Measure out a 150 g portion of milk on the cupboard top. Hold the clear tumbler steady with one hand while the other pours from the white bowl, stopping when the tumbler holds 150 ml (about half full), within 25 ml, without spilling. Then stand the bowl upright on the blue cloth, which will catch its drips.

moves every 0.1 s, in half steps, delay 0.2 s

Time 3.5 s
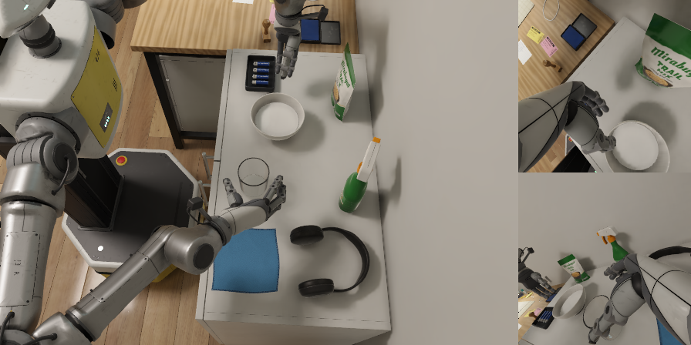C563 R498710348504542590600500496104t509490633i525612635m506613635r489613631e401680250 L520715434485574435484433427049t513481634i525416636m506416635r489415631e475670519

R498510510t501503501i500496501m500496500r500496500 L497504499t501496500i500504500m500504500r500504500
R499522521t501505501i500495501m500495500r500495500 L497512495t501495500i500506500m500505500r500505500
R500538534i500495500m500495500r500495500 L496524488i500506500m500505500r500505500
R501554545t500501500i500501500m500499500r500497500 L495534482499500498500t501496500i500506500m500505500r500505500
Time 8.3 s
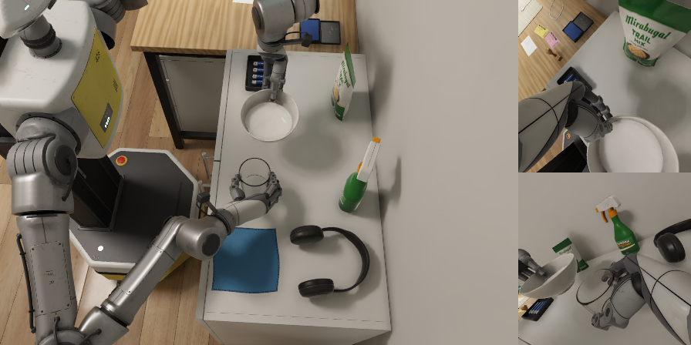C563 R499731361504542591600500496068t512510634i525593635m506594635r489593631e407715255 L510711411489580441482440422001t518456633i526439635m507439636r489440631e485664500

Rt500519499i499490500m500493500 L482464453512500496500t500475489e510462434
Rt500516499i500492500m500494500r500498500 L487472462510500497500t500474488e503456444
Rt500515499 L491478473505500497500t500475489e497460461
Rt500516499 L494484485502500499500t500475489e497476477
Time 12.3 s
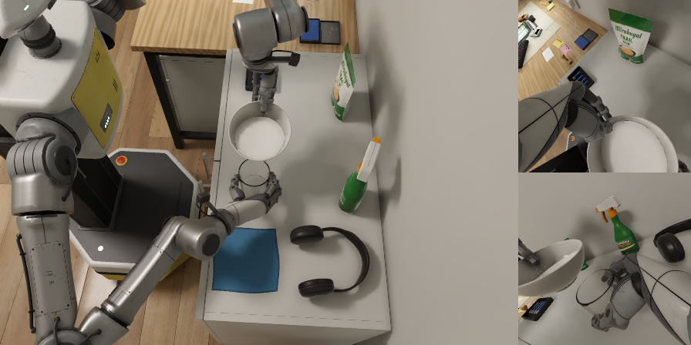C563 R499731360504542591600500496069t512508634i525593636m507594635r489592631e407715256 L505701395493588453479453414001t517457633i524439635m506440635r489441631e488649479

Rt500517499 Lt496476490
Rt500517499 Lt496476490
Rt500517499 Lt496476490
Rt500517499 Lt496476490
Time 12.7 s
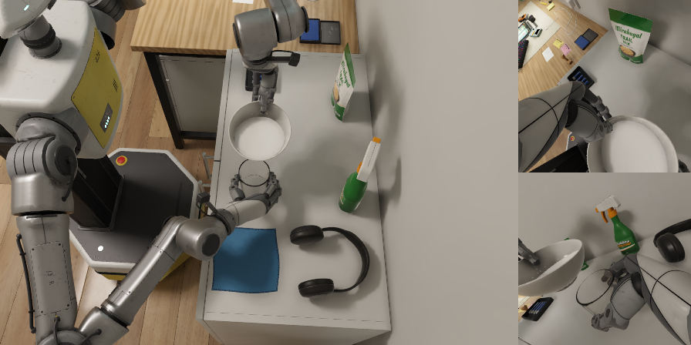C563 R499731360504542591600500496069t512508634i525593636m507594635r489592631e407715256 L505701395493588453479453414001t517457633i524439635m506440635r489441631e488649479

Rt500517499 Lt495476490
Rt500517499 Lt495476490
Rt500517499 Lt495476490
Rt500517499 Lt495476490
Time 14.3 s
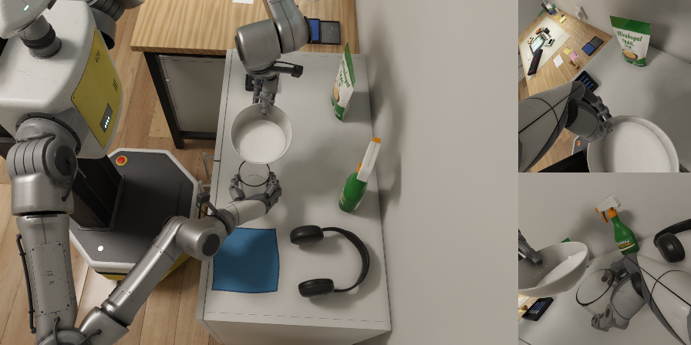C563 R499731360504542591600500496069t512508634i525593636m507594635r489592631e407715256 L506701394492593464480463409001t517457633i524439635m506440635r489441631e486641471

Rt499517499 L498492501t493476490
Rt499517499 L496492502499500498500t493476490
Rt499517499 L496492502t493476490e496488488
Rt499517499 L496492502500500500500t493476490e494482489
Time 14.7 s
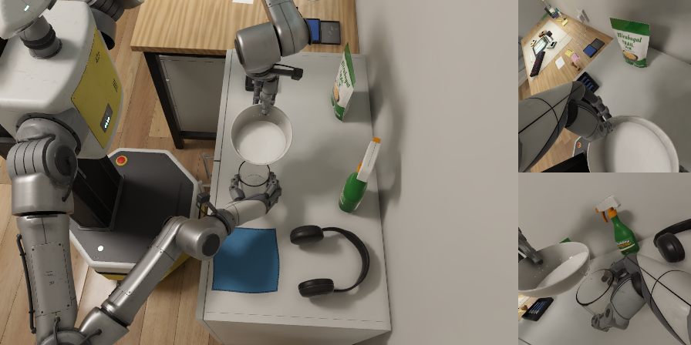C563 R499731360504542591600500496069t512508634i525593636m507594635r489592631e407715256 L506701394493594466480465408001t517457633i524439635m506440635r489441631e485640469

Rt499517499 L496492502500500500500t492476490e492480489
Rt499517499 L496492502t492476490e495488491
Rt499517499 L499492503500500500500t492476490
Rt499517499m500494499 L499492503t492476490
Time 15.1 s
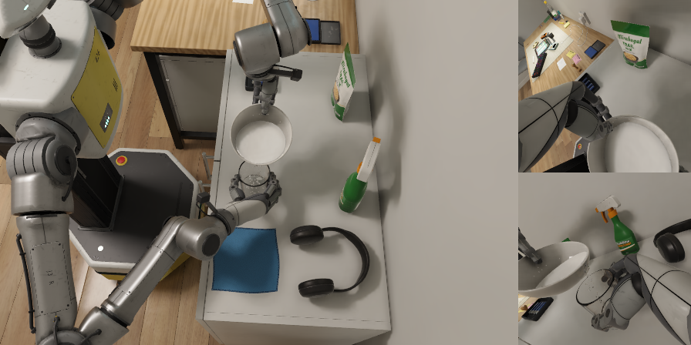C563 R499731360504542591600500496069t512508634i525593636m507594635r489592631e407715256 L506700393493595468479468408001t517457633i524439635m506440635r489441631e484636468

Rt499517499 L496494502t492476490
Rt499517499 L496494502500500500500t492476490
Rt499517499 L496492502t492476490
Rt499517499 L496494502499500498500t492476489
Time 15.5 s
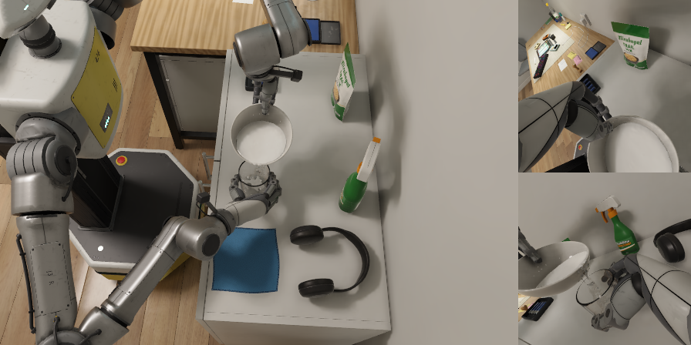C563 R499731360504542591600500496069t512508634i525593636m507594635r489592631e407715256 L506700393493595469479469407001t517457633i524439635m506440635r489441631e484636467

Rt499517499 L496494502499500498500t492476489
Rt499517499 L498494501500500500500t492476490
Rt499517499 L498494501500500500500t492476490
Rt499517499 L498494501500500500500t492476490
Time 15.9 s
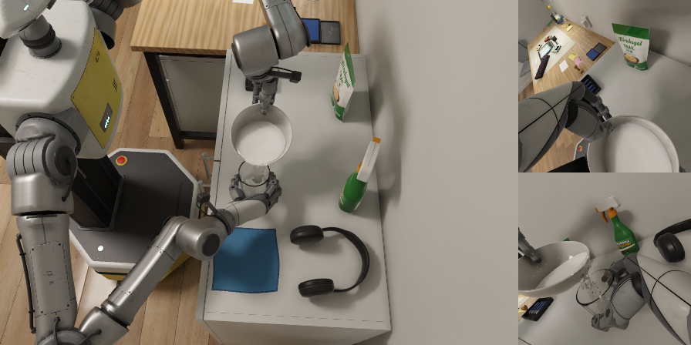C563 R499731360504542591600500496069t512508634i525593636m507594635r489592631e407715256 L505700393494596471479470407001t517457633i524439635m506440635r489441631e483635466

Rt499518499 Lt492476490
Rt499517499 L496492502499500498500t492476489
Rt499517499 Lt492476489e494488489
Rt499518499 L496492502500500500500t492476489e491482487
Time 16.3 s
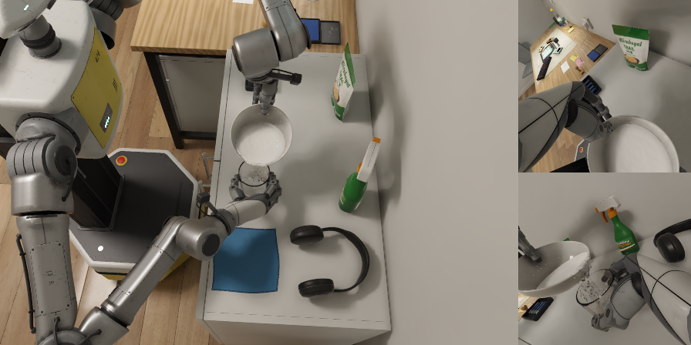C563 R499731360504542591600500496069t512508634i525593636m507594635r489592631e407715256 L506700393494596473479472406001t517457633i524439635m506440635r489441631e483635465

Rt499517499 L498492501502500499500t492476490e489480483
Rt499517499 Lt492476490e494488488
Rt499517499 L496492502500500500500t492476490
Rt499518499 L497494504500500500500t492476490
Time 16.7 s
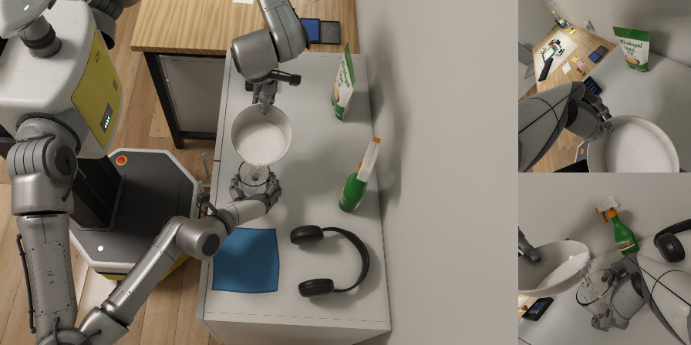C563 R499731360504542591600500496069t512508634i525593636m507594635r489592631e407715256 L506699393495597475479474406001t517457633i524440635m506441635r489441631e481631462

Rt499518499 L496494502500500500500t492476490
Rt499518499 L498494501500500500500t492476490
Rt499517499 L498494501500500500500t492476490
Rt499518499 L496494502502500499500t492476490
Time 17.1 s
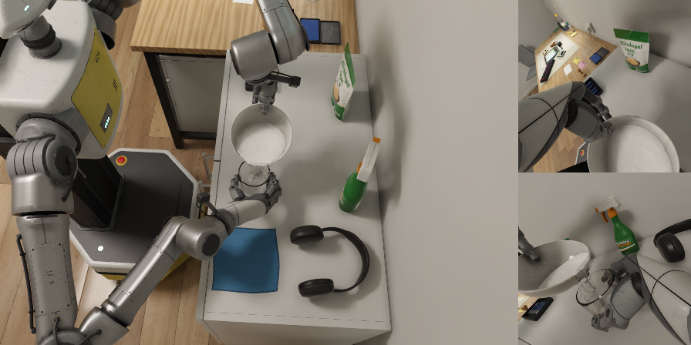C563 R499731360504542591600500496069t512508634i525593636m507594635r489592631e407715256 L505699393495597477479476405001t517457633i524440635m506441635r489441631e481631461

Rt499518499 L496492502t492476490
Rt499518499 L497492499499500498500t492476490e496492488
Rt499518499 L497492499500500500500t492476490e493486486
Rt499518499 L496492502502500499500t492476489e492486484
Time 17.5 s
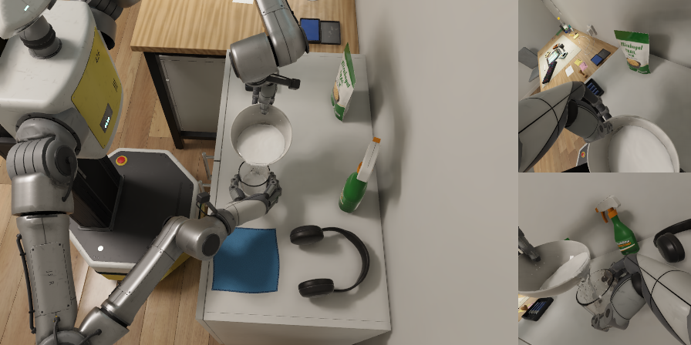C563 R499731360504542591600500496069t512508634i525593636m507594635r489592631e407715256 L505698393495598479479478405001t517457633i524440635m506441635r489441631e481631460

Rt499518499 L496492502t492476490e493488486
Rt499518499 L496492502499500498500t492476490e494490488
Rt499518499 L498492501502500499500t492476490
Rt499518499 L498494501502500499500t492476490
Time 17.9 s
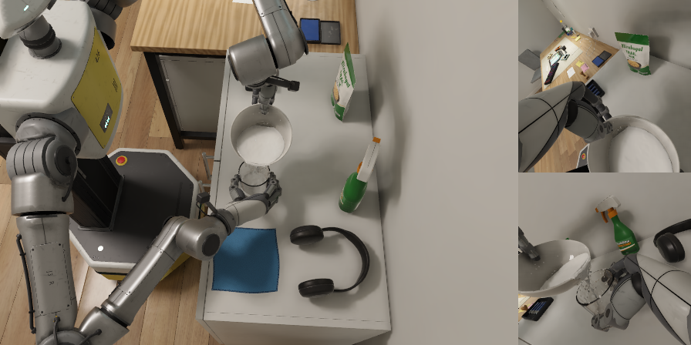C563 R499731360504542591600500496069t512508634i525593636m507594635r489592631e407715256 L505698392496598481479481404001t517457633i524440635m506441635r489441631e479627457

Rt499518499 L498492501502500499500t492476489
Rt499518499 L496492502t492476490
Rt499518499 L496492500502500499500t492476490
Rt499518499 L496494500502500499500t492476490
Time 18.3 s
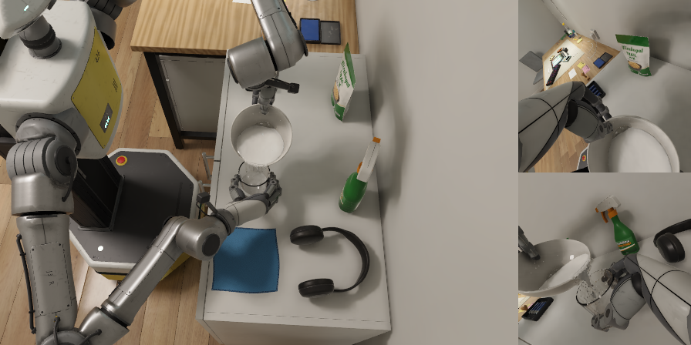C563 R499731360504542591600500496069t512508634i525593636m507594635r489592631e407715256 L505697392497599484479483404001t517457633i524440635m506441635r489441631e478626455

Rt499518499 L497492499502500499500t492476489e495494482
Rt499518499 L497492499502500499500t492476489e490488481
Rt499518499 L497492499502500499500t492476490r500503499e490488481
Rt499518499 L497492499502500499500t492476490e493492481
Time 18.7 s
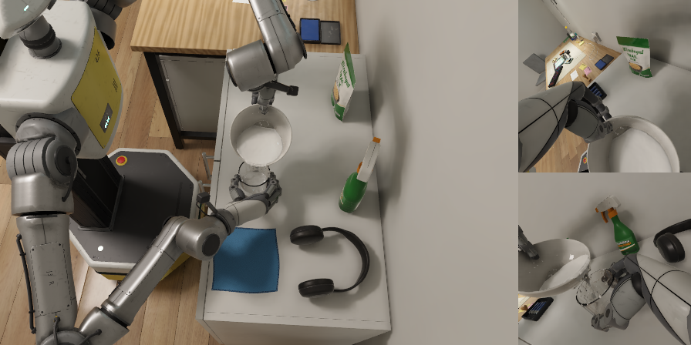C563 R499731360504542591600500496069t512508634i525593636m507594635r489592631e407715256 L505697392497599487478486403001t517457633i524440635m506441635r489441631e477625453

Rt499518499 L496492500502500499500t492476490
Rt499518499 L496492500504500498500t492476490
Rt499518499 L497492499504500498500t492476490
Rt499518499 L497492499504500498500t492476490
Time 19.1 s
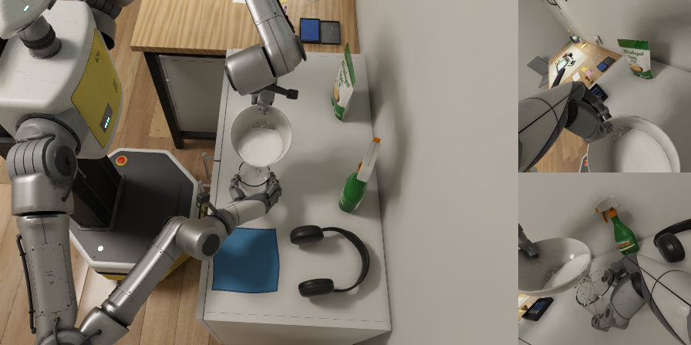C563 R499731360504542591600500496069t512508634i525593636m507594635r489592631e407715256 L505696391498599490478489403001t517457633i524440635m506441635r488441631e475622450

Rt499518499 L497492499504500498500t492476490e492492480
Rt499518499 L497492499t492476490
Rt499518499 Lt492476490
Rt499518499 L497496504t492476490
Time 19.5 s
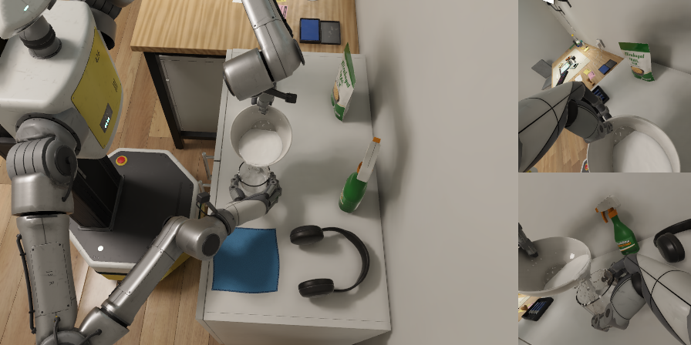C563 R499731360504542591600500496069t512508634i525593636m506594635r489592631e407715256 L505696391499600494478494403001t517457633i524440635m506441635r488441631e474621446

Rt499518499 Lt492476490
Rt499519499 Lt492476490i498515494
Rt499519499 Lt492476490
Rt499519499 L497496504496500500500t492476490
